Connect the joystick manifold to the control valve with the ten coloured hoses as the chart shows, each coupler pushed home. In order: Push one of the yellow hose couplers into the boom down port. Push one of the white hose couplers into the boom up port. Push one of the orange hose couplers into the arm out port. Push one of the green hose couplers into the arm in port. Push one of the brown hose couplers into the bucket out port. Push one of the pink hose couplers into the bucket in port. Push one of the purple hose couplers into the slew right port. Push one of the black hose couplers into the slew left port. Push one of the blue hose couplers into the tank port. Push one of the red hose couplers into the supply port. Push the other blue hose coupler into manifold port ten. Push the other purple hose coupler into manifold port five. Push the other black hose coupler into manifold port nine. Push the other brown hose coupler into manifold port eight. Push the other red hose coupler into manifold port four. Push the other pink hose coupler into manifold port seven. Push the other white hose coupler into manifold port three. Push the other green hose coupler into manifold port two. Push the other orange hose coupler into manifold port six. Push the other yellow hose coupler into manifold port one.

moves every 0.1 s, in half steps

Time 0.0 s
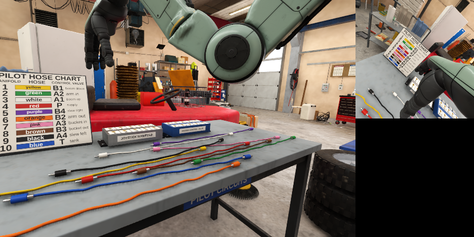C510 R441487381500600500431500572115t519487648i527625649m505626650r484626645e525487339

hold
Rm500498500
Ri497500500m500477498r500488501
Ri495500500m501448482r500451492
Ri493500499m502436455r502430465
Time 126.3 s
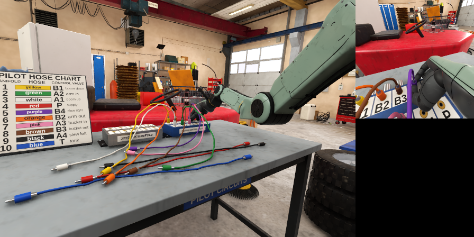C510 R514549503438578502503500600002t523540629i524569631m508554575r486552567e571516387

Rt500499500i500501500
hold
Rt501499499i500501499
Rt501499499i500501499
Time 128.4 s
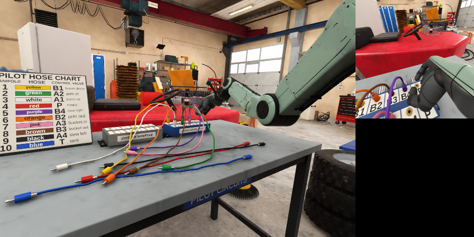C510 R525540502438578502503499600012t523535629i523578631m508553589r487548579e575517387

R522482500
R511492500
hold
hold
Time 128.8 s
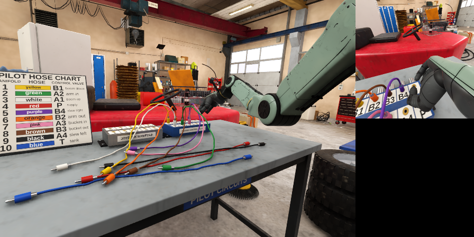C510 R527538502438578502503500600012t523535629i523578631m508553589r487548579e577517388

R511500491502500495500
R526502478503498486500
R543504462503494477500
R560504447506492467500
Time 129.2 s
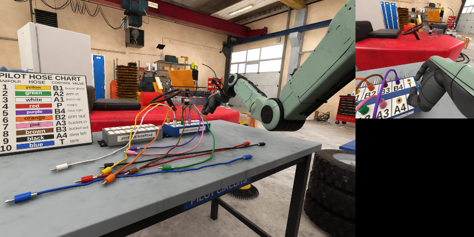C510 R535539496449586503500496600012t523535629i523578631m508553589r487548579e578520384

R575506436506490458500
R583508428508488453500
R586510425508488451500
R586512425506488452500
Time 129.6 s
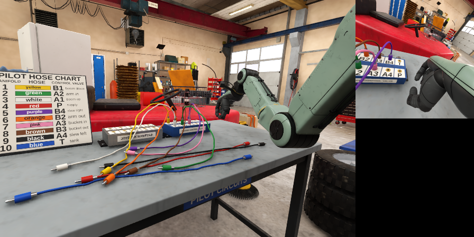C510 R555541480481598507490491599012t523535629i523578631m508553589r487548579e581529373

R584512426506488452500
R586512425507488449500
R586512425507488449500
R586514425505488450500
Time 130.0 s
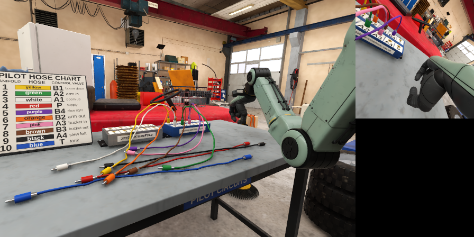C510 R575544464517598514478490597012t523535629i523578631m508553589r487548579e583538359

R587516424505488450500
R586516425506488452500
R579514430507490456500
R568514439505492461500
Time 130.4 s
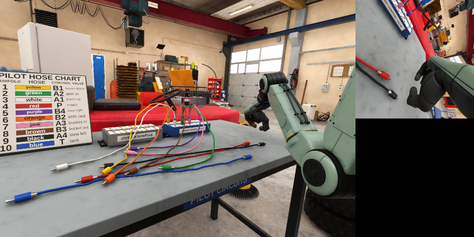C510 R594546448547586522467494594012t523535629i523578631m508553589r487548579e585544340

R551510457503494471500
R532508473502496480500
R516504487
hold
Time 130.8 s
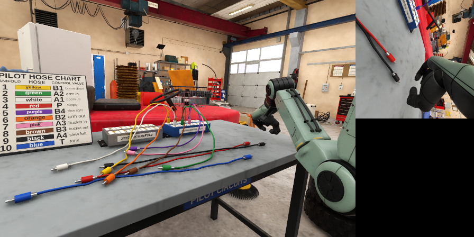C510 R601547443556579525464496593012t523535629i523578631m508553589r487548579e586546330

R500500500
hold
R498502501501500497500
R494510500503500492500
